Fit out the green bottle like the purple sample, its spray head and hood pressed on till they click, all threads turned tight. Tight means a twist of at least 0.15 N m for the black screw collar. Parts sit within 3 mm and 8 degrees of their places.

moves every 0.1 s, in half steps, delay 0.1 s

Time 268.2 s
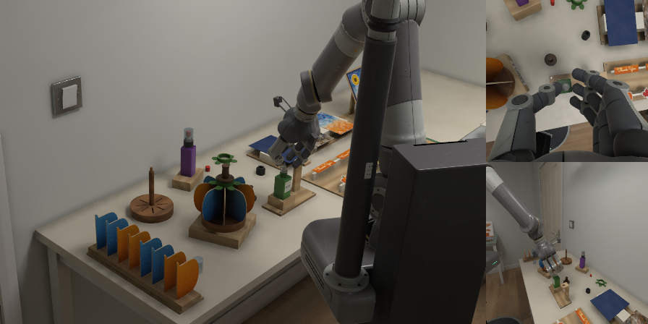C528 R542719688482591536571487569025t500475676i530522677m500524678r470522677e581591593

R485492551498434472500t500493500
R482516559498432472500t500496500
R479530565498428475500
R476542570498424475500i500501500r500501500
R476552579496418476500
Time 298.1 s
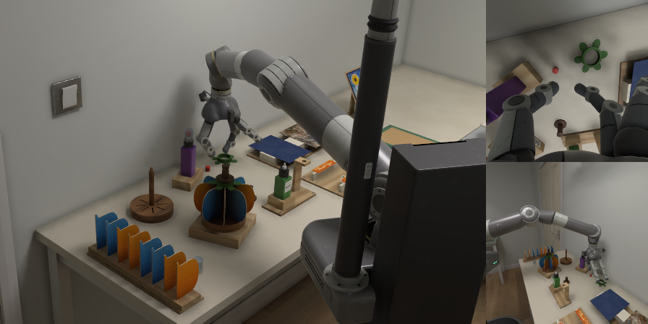C528 R496745736501600505590497543029t500473676i530625657m500525678r470625657e532654644

R483520497501580499500
R479522498501580499500
R475528500503578500500
R472534500506572500500
R477538500504550499500
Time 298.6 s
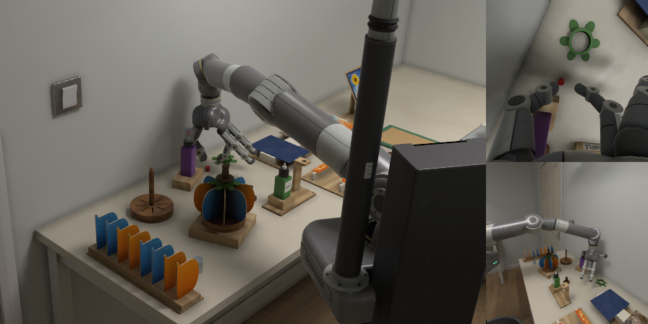C528 R489752736506600505595496469029t500473676i530625657m500525678r470625657e528667645

R489538500503526500500
R497524503501510501500
R500506500
hold
hold
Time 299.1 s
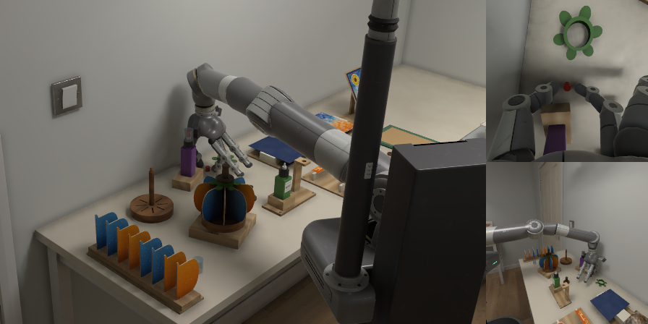C528 R488757736506600505590497457028t500473676i530625657m500525678r470625657e528672646

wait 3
R503502500t500505500m500495500
hold
R503502500t500505500m500495500
Rt500505500m500495500
Rt500505500m500495500
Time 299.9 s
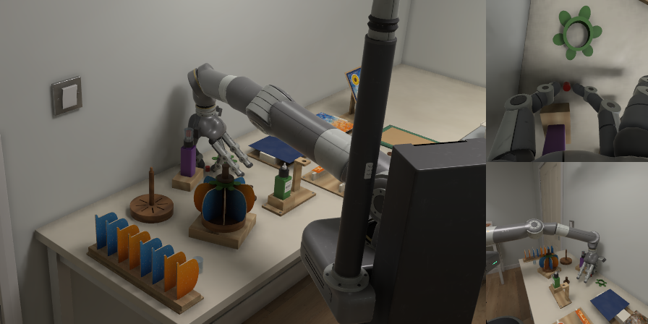C528 R488757736506600505590497458020t500477676i530625657m500520678r470625657e528671645

Rt500505500m500495500
R503504500t500505500m500495500
R503500500t500505500
R503484500499496499500t500503499m500495498
R501462499500490500500t500508497i500496503m500487494r500496503
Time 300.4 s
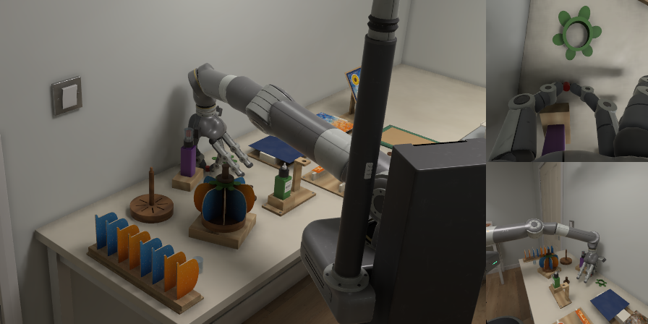C528 R488757736506600505591497458011t500481676i530625657m500516679r470625657e528671645

R507434493501474501500t500512494i500492506m500479490r500492506
R516418485501460501500t500513494i500492507m500478490r500492507e491416462
R524428479506458503500t500514494i500492506m500478490r500492506
R531450475507460504500i500492506r500492506
R533460468507460504500i500492506r500492506
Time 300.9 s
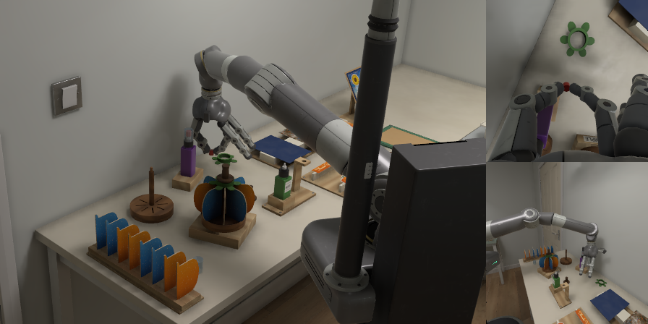C528 R492740732501600509599500487008t500483675i530615665m500514678r470615665e526647634

R539462468510458502500i500492505r500492505
R544470460513456502500i500492505r500492505
R550476454514454503500
R557478447514450500500i500494503r500494503
R569476442516442496500
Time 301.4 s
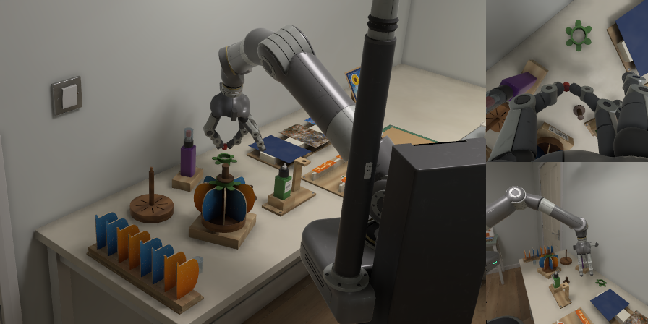C528 R504731722491598520595502531008t500483675i530604672m500514678r470604672e537620620

R576474435513434493500i500495503r500495503
R582472429509430489500i500495502r500495502
R583472430502428484500
R582472432492428480500
R580474433488430479500i500498501r500498501
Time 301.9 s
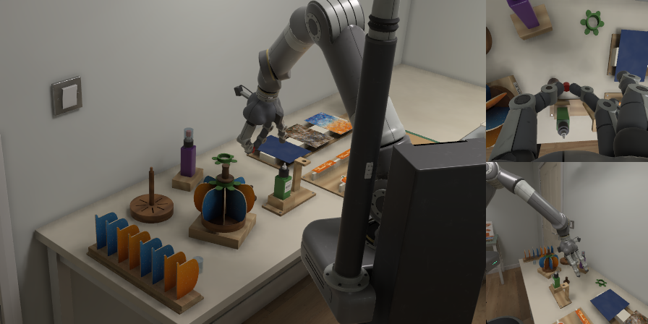C528 R525723702486597521555490583008t500483675i530597675m500514678r470597675e560600609

R574480439485434481500
R563486447485440484500
R544498465489454489500
R527506479490472493500
R513506490493488496500
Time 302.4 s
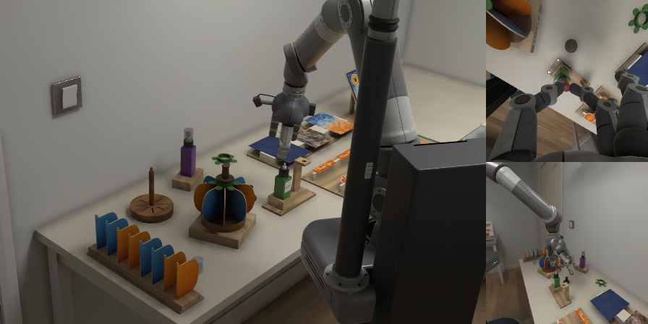C528 R542720688492600506502494600008t500483675i530595676m500514678r470595676e570596605

hold
R500500500
R500500500500500500500
hold
hold
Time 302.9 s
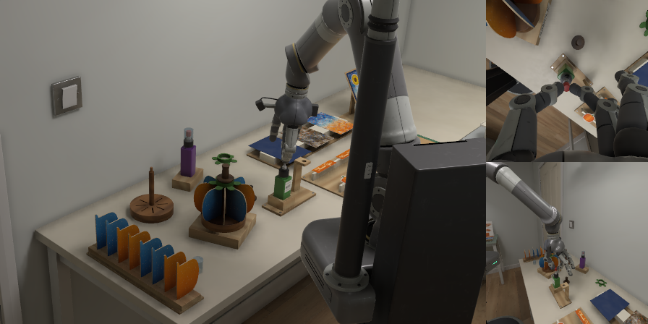C528 R543720687493600503499496600008t500483675i530595676m500514678r470595676e570596606

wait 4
R500504500501500501500
R500510500504500501500
R500510500504500501500
hold
R500502500
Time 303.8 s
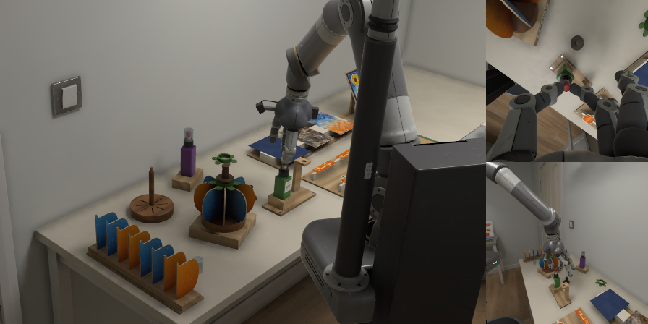C528 R542722687492600506499494600008t500483675i530595676m500514678r470595676e570596606

R500504500
R500504500
R500504500
hold
hold
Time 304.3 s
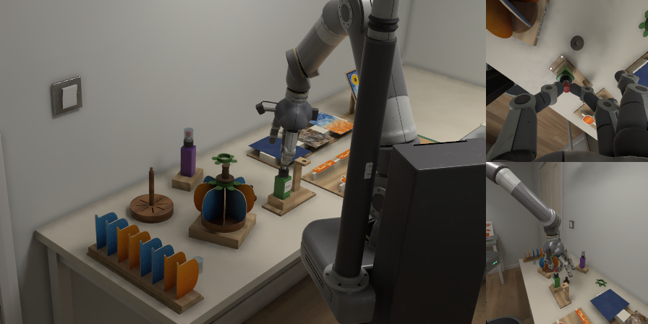C528 R542723687492600506499494600008t500483675i530595676m500514678r470595676e570596606

hold
R500504500t500522490i500503499m500465481r500503499
R500506500t500533481m500451465
R500508500t500535480i500501499m500449463r500501499
R500512500i500499500r500499500
R500518500i500498500r500498500
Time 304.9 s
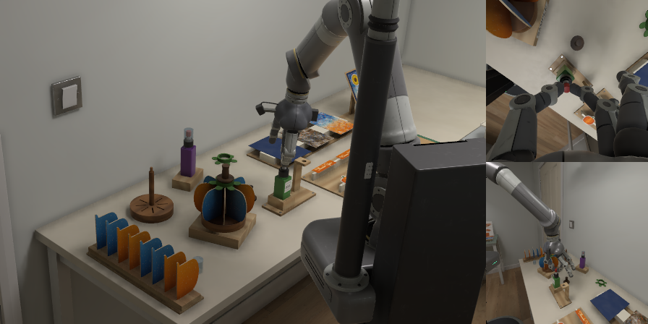C528 R542724687492599506499494600006t500484675i530597675m500514677r470597675e569596607

R501522501t500533481i500498501r500498501
R501526501
R500528500
R500524500
hold
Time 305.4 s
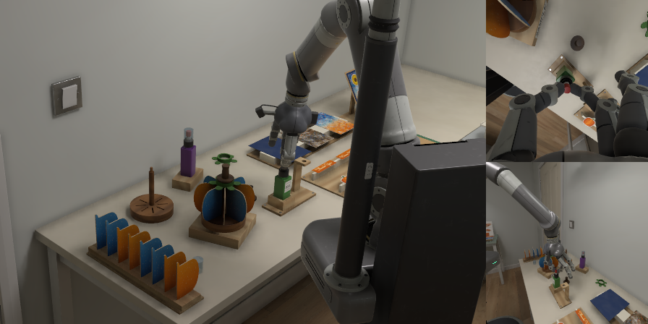C528 R542725687492599506499494600006t500484674i530595676m500514677r470595676e569597607

hold
R501514501
R501504501
R500498500
R501494499
R501492499
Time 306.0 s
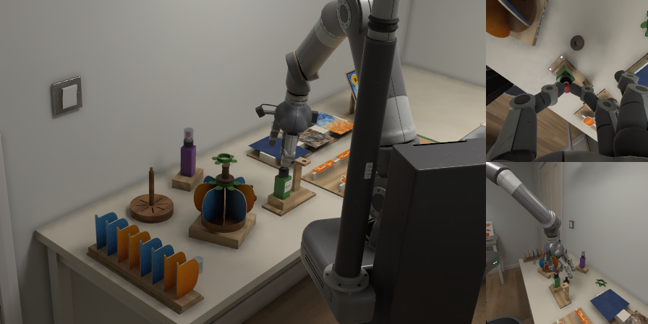C528 R542725687492600506499494600006t500484674i530595676m500514677r470595676e569597607

hold
hold
hold
R500502500t500518492m500471485
R500504500t500499500m500499500
Rt500499500m500501500
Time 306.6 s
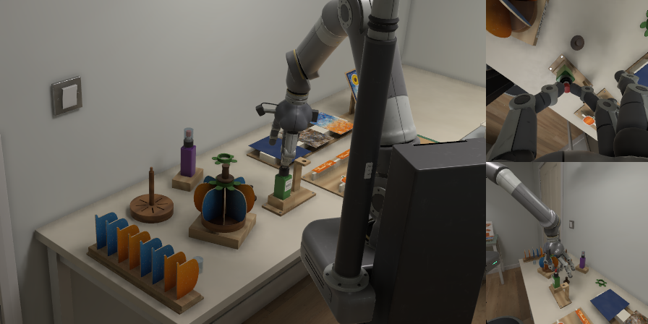C528 R542724687492600506499494600007t500484674i530595676m500514678r470595676e569597607

Rt500498500m500502500
Rt500497499m500503499
R500496500t500492500i500509496m500509499r500509496
R500478500t500482501i500517491m500517500r500517491
R499456496500498500500t500486501i500517490m500514500r500517490
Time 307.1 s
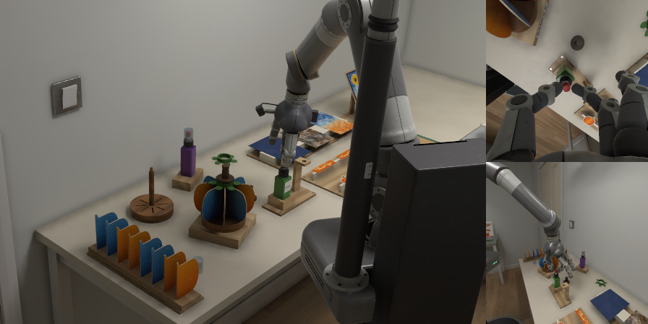C528 R542722687492600506499494600026t500475675i530602673m500524677r470602673e570596606

R485442476504492504500i500516490m500509501r500516490
R468438450508486509500i500514490r500514490
R452450424513482510500i500511491r500511491
R442468409517482512500i500507494r500507494
R438482402517482512500i500504496r500504496
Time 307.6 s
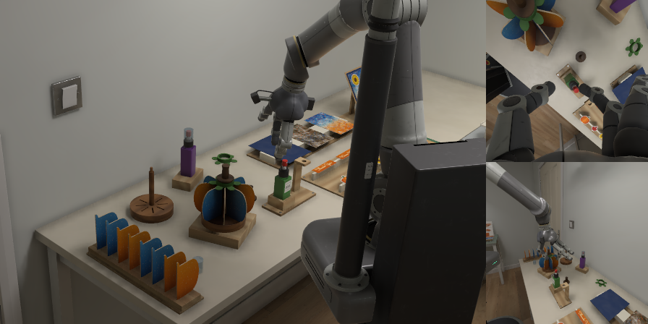C528 R532709672483597514487483598044t500465675i530620661m500533678r470620661e583589587

R436486400517480512500
R436488403514480509500i500504496r500504496
R436488403507480504500i500505496r500505496
R436488403499480501500i500503497r500503497
R435488404493480498500i500503497r500503497
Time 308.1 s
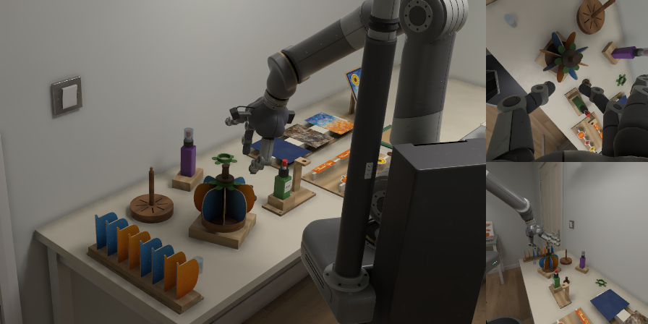C528 R514705645474594520470472591044t500465675i530624658m500533678r470624658e595588574

R433488406486478497500
R433488406482478496500
R433494406479476495500
R435506410476476495500
R443534421476476495500
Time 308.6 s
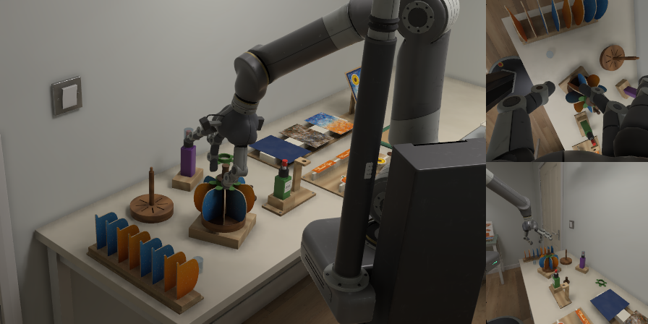C528 R495703618476597500450487586044t500465675i530625657m500533678r470625657e588588577

R451564436479476498500
R468586459486482503500
R485596479493488504500
R496596493496490504500e433518529
R500592503499492504500
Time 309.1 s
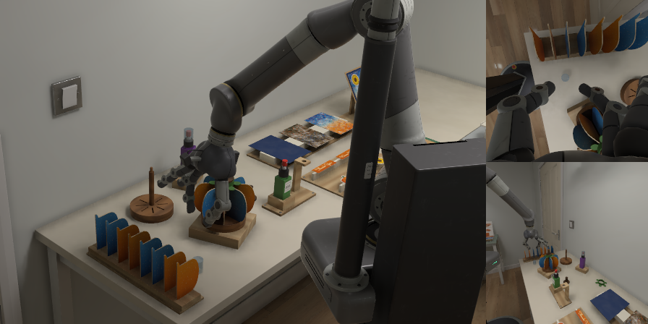C528 R487726607477596486436496577044t500465675i530625657m500533678r470625657e568592586

R501590504499494504500
R501586504499494504500
R501582504500496503500
R501574504500496503500
R503560503
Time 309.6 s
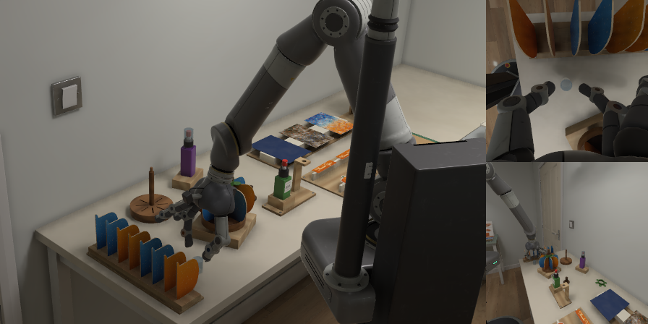C528 R487749607476596483432495573044t500465675i530625657m500533678r470625657e553599597

R503544503
R500522500
R500506500
hold
hold
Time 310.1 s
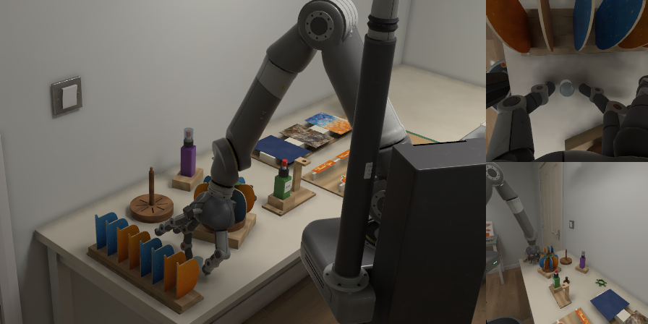C528 R487755607475595484432495573044t500465675i530625657m500533678r470625657e550602602

hold
R499500501t500508501m500491500
Rt500511501m500487500
Rt500511500m500487499
Rt500513500m500488500
Rt500505499i500499501m500493498r500499501
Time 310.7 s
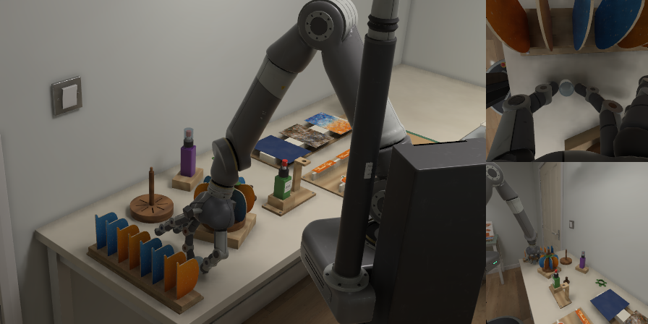C528 R487755607475595484432495573024t500474676i530625657m500522678r470625657e550602602

Rt500517493i500494505m500473488r500494505
Rt500529485i500493506m500454472r500493506
R500498500t500536480i500493506m500448465r500493506
R500478500500504500500i500492506r500492506
R500452500501508499500t500536481i500492506m500447465r500492506
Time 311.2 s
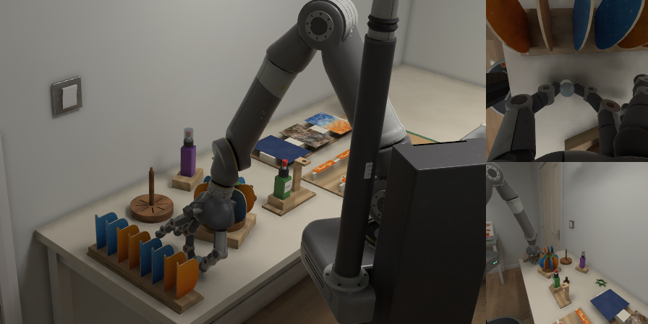C528 R487754607475596483432495573019t500478675i530618663m500521678r470618663e551601600

R500422500500512497500i500492506r500492506
R501398499499518496500i500492505r500492505
R501384501500522494500i500492505r500492505
R503380503502524493500i500492505r500492505
R513382516503530494500i500492504r500492504
